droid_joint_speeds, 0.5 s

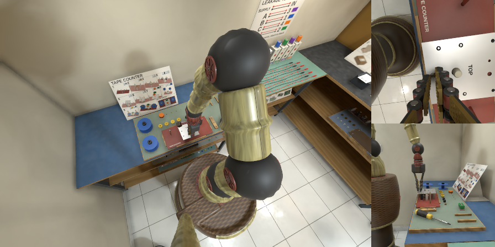R joints 10 -4 43 123 0 18 91, 353 -58 900, 0 0 -100, 98 -20 0, 8. Torso joints 254. Camera 33 159 1728, 43 -23 -87, -47 -88 0

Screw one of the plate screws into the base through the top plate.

[-0.03, -0.01, 0.01, 0.01, -0.03, -0.01, 2.30, 0.96, 0.000]
